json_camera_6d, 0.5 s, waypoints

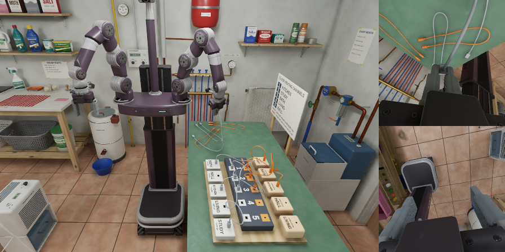R -561 -68 1157, -1 88 48, -100 -1 -1, 94. L 166 -88 1358, -3 60 80, -87 38 -31, 12. Base. Camera 823, 1 -88 -48
{"right": {"position": [-0.561, -0.068, 1.157], "rotation": [0.002, 0.482, -0.876, -1.000, -0.011, -0.009], "gripper": 0.094}, "left": {"position": [0.166, -0.088, 1.358], "rotation": [0.489, 0.707, -0.511, -0.872, 0.379, -0.311], "gripper": 0.012}, "base": [0.000, 0.000, 0.000]}

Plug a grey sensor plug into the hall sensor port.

{"right": {"position": [-0.560, -0.068, 1.157], "rotation": [0.002, 0.483, -0.876, -1.000, -0.010, -0.008], "gripper": 0.094}, "left": {"position": [0.260, -0.182, 1.230], "rotation": [0.571, 0.172, -0.803, -0.756, 0.490, -0.433], "gripper": 0.000}, "base": [0.000, 0.000, 0.000]}
